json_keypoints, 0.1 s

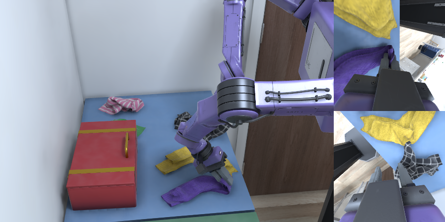R 354 -106 119, 0 -1 -100, 96 -28 0, 48. L 350 98 27, -61 13 -78, -77 15 63, 10. Base. Camera 435 950 890, 10 -82 -57, -99 -11 -2
{"right": {"points": [354.0, -105.6, 239.1, 321.1, -96.8, 119.1, 386.6, -115.9, 119.2]}, "left": {"points": [423.5, 82.7, 120.5, 338.3, 99.9, 36.4, 361.2, 95.5, 17.6]}, "base": [0.0, 0.0, 0.000]}

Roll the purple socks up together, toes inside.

{"right": {"points": [354.2, -105.6, 239.0, 321.1, -96.7, 119.1, 386.6, -115.8, 119.0]}, "left": {"points": [444.7, 79.0, 106.7, 346.0, 98.7, 39.6, 365.1, 95.0, 17.1]}}
